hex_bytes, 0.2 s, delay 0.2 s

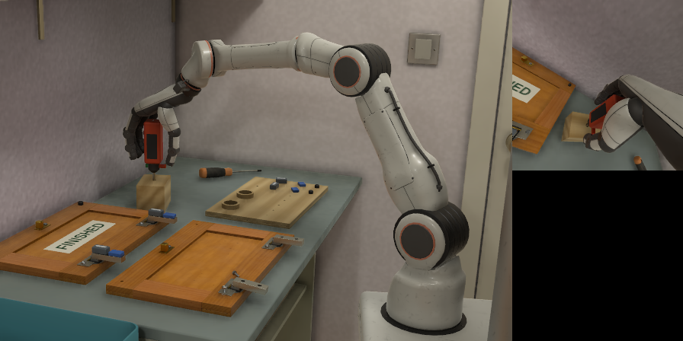R -246 452 1773, -4 100 4, -92 -5 40, 80, tips 21 16 176, 30 117 178, 6 118 178, -17 118 173, -39 121 155. Camera 1391, 1 26 96, 100 -3 0

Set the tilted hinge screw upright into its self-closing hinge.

78D7F07F883E81C68F69D800800800800800800800800800800800800800800800
